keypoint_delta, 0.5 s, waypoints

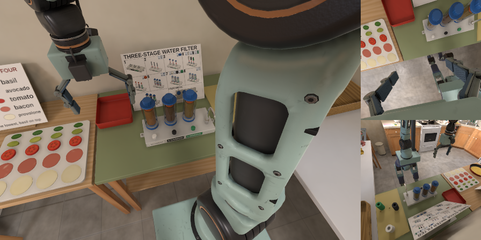R -212 350 327, 0 100 0, 96 0 26, 138. Base. Head -15 52. Camera 715, 0 78 62, 100 0 0

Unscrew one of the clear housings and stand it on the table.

R540520540537500570463500430 B500500500 E500500
